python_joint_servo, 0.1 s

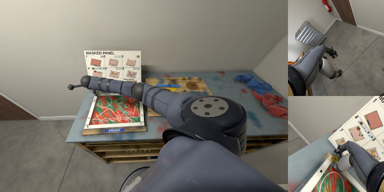R joints 59 16 -57 54 20 -71 63, 727 -191 921, 0 -1 -100, 89 -46 1, 21, tips 16 28 124, 24 64 125, 6 64 125, -10 43 56, -22 42 51. L joints 99 69 -84 104 67 -90 64, 542 403 1183, -7 -3 -100, -85 -52 8, 52, tips 15 -13 124, 24 -80 125, 6 -80 125, -10 -40 66, -21 -40 59. Torso joints 789. Base. Head -46 49. Camera 104 -56 1498, 46 -47 -75, -72 -70 0
right.servo_j([1.025, 0.271, -1.001, 0.947, 0.343, -1.232, 1.107])
right.gripper.move(0.021)
right.move_thumb(0.016, 0.028, 0.124)
right.move_index(0.024, 0.064, 0.125)
right.move_middle(0.006, 0.064, 0.125)
right.move_ring(-0.010, 0.043, 0.056)
right.move_little(-0.022, 0.042, 0.051)
left.servo_j([1.724, 1.213, -1.460, 1.820, 1.163, -1.568, 1.110])
left.gripper.move(0.052)
left.move_thumb(0.015, -0.013, 0.124)
left.move_index(0.024, -0.080, 0.125)
left.move_middle(0.006, -0.080, 0.125)
left.move_ring(-0.010, -0.040, 0.066)
left.move_little(-0.021, -0.040, 0.059)
torso.move(0.789)
base.move(0.000, 0.000, 0.000)
head.move(-0.802, 0.855)

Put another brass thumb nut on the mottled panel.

right.servo_j([1.024, 0.270, -1.001, 0.946, 0.343, -1.231, 1.108])
right.gripper.move(0.024)
right.move_thumb(0.016, 0.026, 0.124)
right.move_index(0.024, 0.066, 0.125)
right.move_middle(0.006, 0.067, 0.125)
right.move_ring(-0.010, 0.042, 0.056)
right.move_little(-0.021, 0.041, 0.051)
left.move_index(0.024, -0.081, 0.125)
left.move_ring(-0.010, -0.040, 0.065)
head.move(-0.800, 0.855)
